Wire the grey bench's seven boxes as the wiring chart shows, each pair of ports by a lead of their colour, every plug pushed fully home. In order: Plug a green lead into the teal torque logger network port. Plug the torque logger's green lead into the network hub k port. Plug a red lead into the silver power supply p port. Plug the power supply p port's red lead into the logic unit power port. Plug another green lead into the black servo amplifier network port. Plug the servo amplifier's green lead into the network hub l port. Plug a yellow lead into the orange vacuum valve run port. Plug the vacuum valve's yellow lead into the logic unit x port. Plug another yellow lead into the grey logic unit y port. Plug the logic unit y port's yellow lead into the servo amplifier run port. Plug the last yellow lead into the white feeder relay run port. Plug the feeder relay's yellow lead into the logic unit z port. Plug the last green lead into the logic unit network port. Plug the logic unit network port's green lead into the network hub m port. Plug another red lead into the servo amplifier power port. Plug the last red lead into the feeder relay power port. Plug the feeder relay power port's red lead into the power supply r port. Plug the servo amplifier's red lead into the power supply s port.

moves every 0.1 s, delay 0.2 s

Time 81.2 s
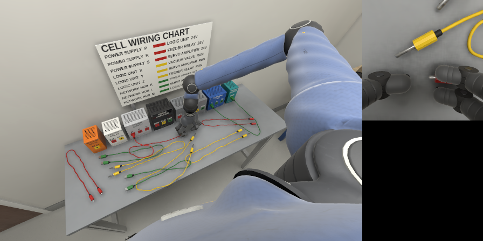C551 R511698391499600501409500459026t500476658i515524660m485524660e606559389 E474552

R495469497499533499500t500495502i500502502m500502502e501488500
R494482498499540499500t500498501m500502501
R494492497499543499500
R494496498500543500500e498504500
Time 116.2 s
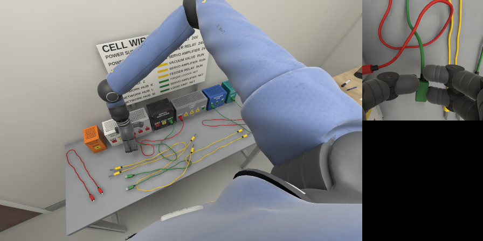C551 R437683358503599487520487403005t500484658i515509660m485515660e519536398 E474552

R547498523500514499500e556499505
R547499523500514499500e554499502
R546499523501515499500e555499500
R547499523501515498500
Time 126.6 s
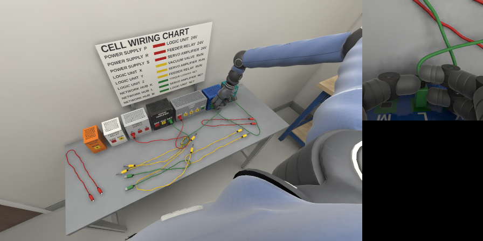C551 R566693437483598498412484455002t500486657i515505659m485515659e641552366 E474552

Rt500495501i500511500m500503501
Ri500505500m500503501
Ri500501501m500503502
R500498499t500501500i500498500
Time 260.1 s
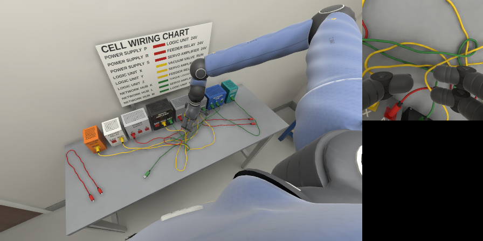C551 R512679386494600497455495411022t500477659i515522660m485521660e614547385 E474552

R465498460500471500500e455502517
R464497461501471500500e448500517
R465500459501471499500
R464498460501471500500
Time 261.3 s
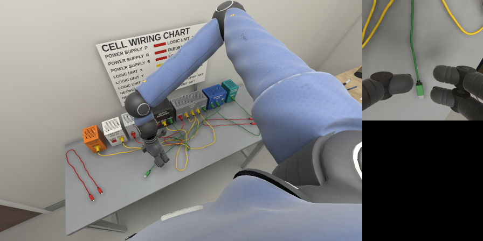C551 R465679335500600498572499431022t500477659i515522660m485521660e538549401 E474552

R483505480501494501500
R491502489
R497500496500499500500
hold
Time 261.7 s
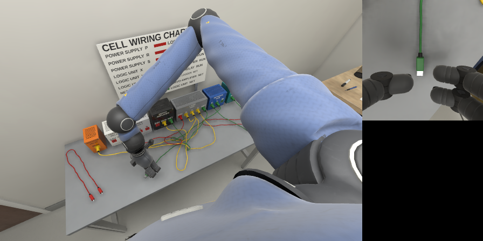C551 R455683324500600499582500442022t500477659i515522660m485521660e519554399 E474552

hold
hold
hold
R499500499
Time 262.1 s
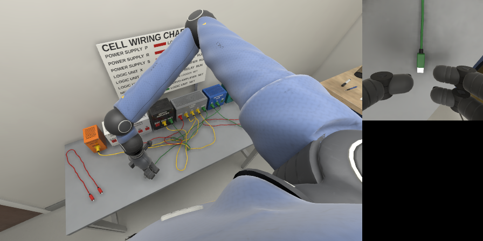C551 R454683323500600499582500443022t500477659i515522660m485521660e518554398 E474552

hold
hold
hold
R500507501500499500500
R501516504500498500500e508511501
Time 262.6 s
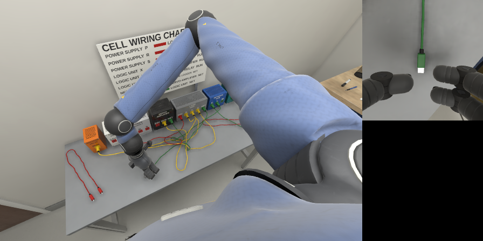C551 R454683324500600499582500443022t500477659i515522660m485521660e518554398 E474552

R503524506500497500500e510516501
R503528507500496501500e513520501
R502526505500497501500
R501520503
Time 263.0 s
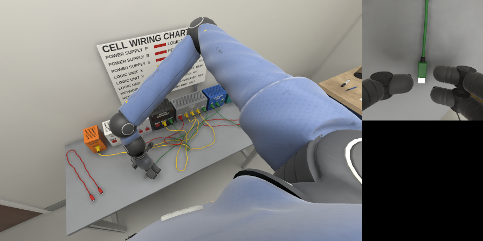C551 R455693326500600499584499446022t500477659i515522660m485521660e520559398 E474552

R500514500
R500510499
R500507499
R500505499
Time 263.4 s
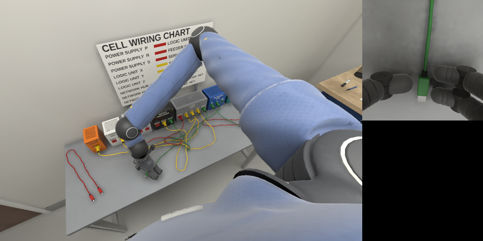C551 R456701327500600499585500448022t500477659i515522660m485521660e522566398 E474552

hold
hold
hold
Rt500507500i500495500m500495500
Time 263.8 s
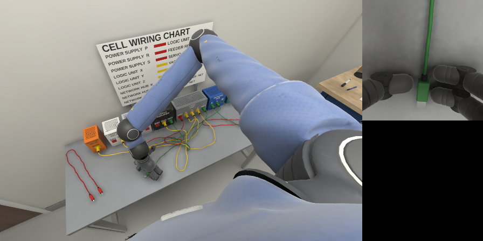C551 R456703328499600499585500448022t500477659i515522660m485521660e522568398 E474552

hold
Ri500495500m500495500
Rt500503500i500495500m500495500
Rt500498500i500495501m500500499
Ri500495500m500500499
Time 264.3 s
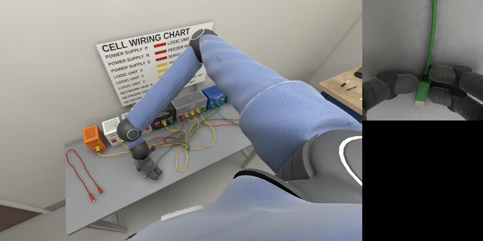C551 R456703328499600499585500448011t500483659i515517660m485517661e522568398 E474552

Ri500495500
Ri500494500
hold
Rt500501499i500499499
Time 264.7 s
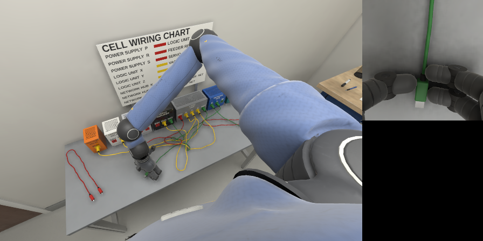C551 R456703328499600499585500448011t500481659i515512661m485517660e522568398 E474552

Rt500506497i500497497m500496498
Rt500511495i500493495m500493497
Rt500513493i500490494m500490495
hold
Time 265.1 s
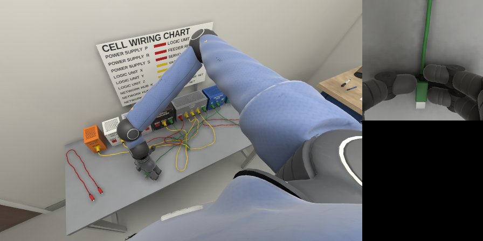C551 R456703328499600499585500448008t500482658i515510660m485516660e522568398 E474552

Rt500511494
hold
R499498499
R499494499m500490496
R500488498
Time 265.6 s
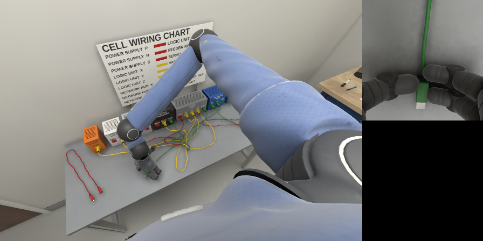C551 R456703328499600499585500448006t500484658i515510660m485516659e522568398 E474552

R500482499
R500479499
R499478499e500482501
R499483498
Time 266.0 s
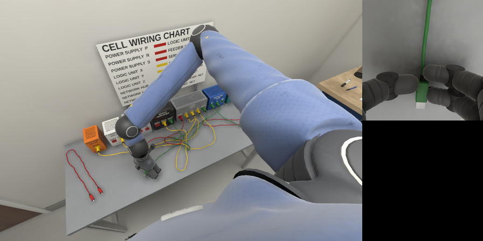C551 R456697328499600499585500448006t500484658i515510660m485515660e523565398 E474552

R499492499500499499500
R500498499
hold
hold
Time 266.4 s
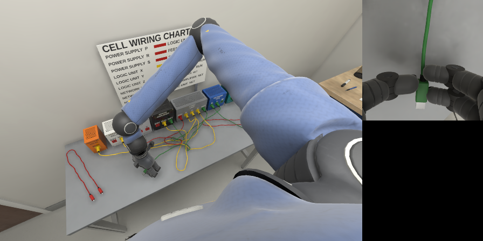C551 R456692328500600499586500448006t500484658i515510660m485515660e522560399 E474552

R508493506500504500500
R519486515500508500500
R528481522500511500500
R533478526500514500500e555478507
R536478528500517500500
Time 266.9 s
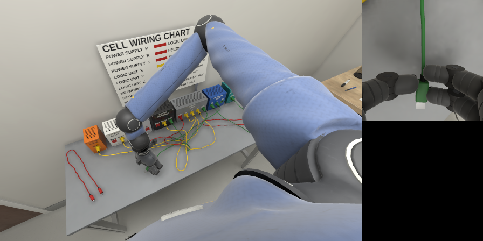C551 R460689331500600499582500443006t500484658i515510660m485515660e529557400 E474552

R537480530500520499500
R538486531500524499500
R539492532500529499500e566491493
R540496532500532499500
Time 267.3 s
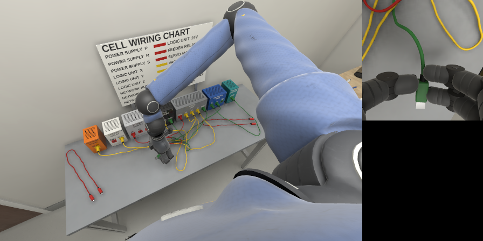C551 R476680344499600499565500424006t500484658i515510660m485515660e554548402 E474552

R540498533501533499500
R541499533501534499500
R540499533500535499500
R539499532500534499500
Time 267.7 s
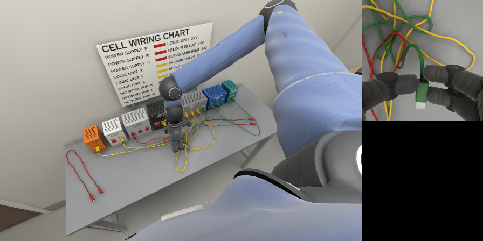C551 R494679359499600499522500403006t500484658i515510660m485515660e583546398 E474552

R539499532501534499500
R540499533501535500500e549496477
R540499532501534500500e546495476
R540498533501534499500
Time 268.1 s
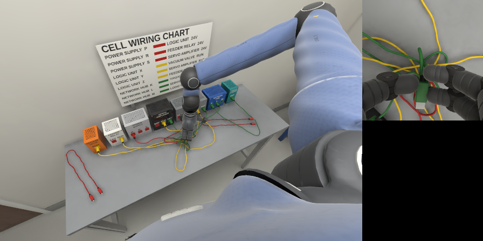C551 R512679374499600499469499405006t500484658i515510660m485515660e609547388 E474552

R541499532500534499500
R540499532501533499500
R539499532501532499500
R537501531501528499500
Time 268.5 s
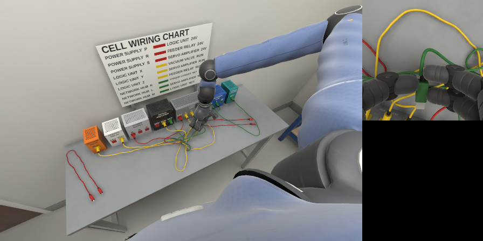C551 R531679389499600500425499434006t500484658i515510660m485515660e628547378 E474552

R536504530501523499500
R534506528501518500500
R532507526501514500500
R527506521501510499500e508498494
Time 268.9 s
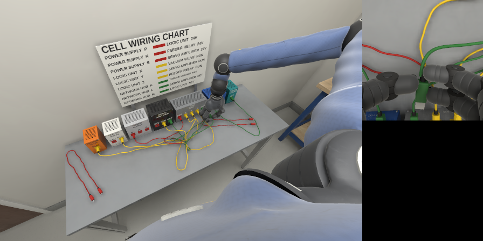C551 R548681403500600500404500472006t500484658i515510660m485515660e639549369 E474552

R520504515501508499500e504497498
R510501508e503499498
hold
R500498499500500500500
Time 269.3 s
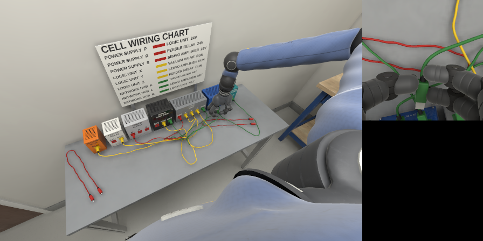C551 R560683413500600501400500490006t500484658i515510660m485515660e643548365 E474552

hold
hold
hold
R504500504500496501500
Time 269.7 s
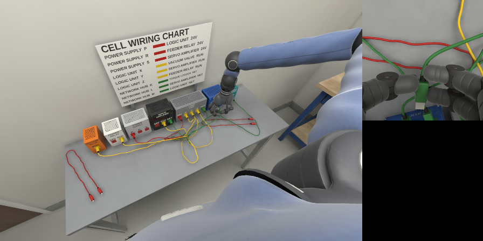C551 R561684414500600501400500491006t500484658i515510660m485515660e644548364 E474552

R510502510499492502500
R516503515498490502500
R520504518497488502500
R522504520497486503500
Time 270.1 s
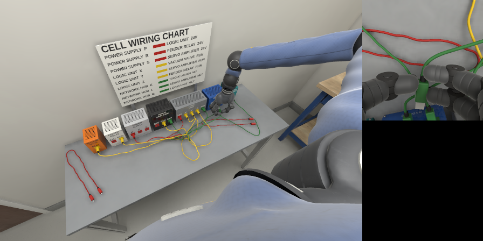C551 R564685417498600499401498483006t500484658i515510660m485515660e645548364 E474552

R522504521497486503500
R521504521498487502500e495499507
R518505520498488502500
R512506519498491501500
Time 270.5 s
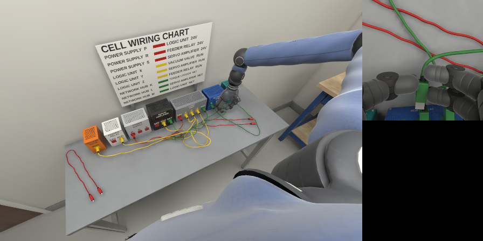C551 R573687426494600493407492464006t500484658i515510660m485515660e645549363 E474552

R507508516499495500500
R503507512
R501505508
R500502503
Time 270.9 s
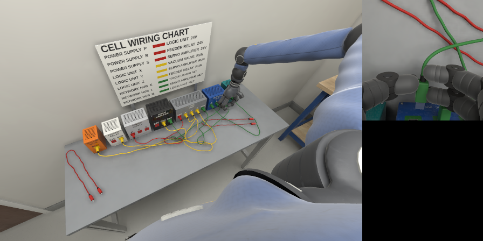C551 R578691434494599490412490454006t500484658i515510660m485515660e640549367 E474552

R500499500
hold
hold
hold
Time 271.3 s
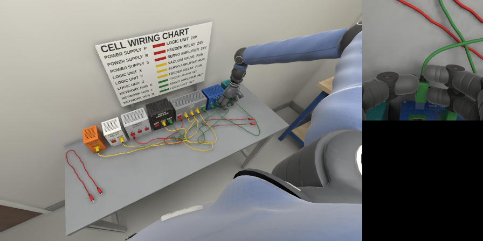C551 R579693436494599490412490454006t500484658i515510660m485515660e639550369 E474552

hold
R500498499
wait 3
R498497502499500500500
R497496505498499500500
R496496506497499500500
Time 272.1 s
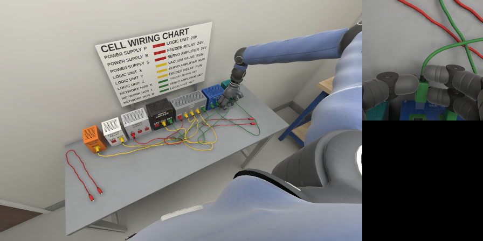C551 R579692436494599490412490454006t500484658i515510660m485515660e639550369 E474552

R495497506497499499500
R496497505
R497498503
R499499502
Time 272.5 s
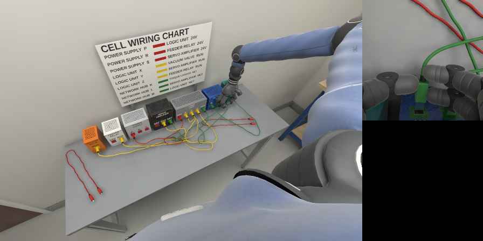C551 R577692439494599486412488453006t500484658i515510660m485515659e634550372 E474552

R498499503
R497500503502500499500
R498500502503500499500
R498500503503500501500
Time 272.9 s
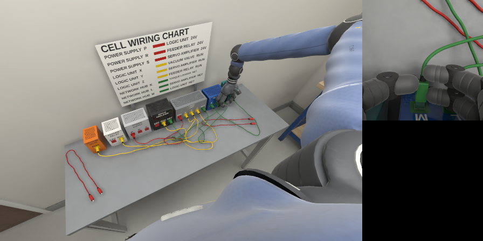C551 R576692441495599486412489453006t500484658i515510660m485515660e632550374 E474552

R497500504502500502500
hold
R497500502501501500500
hold
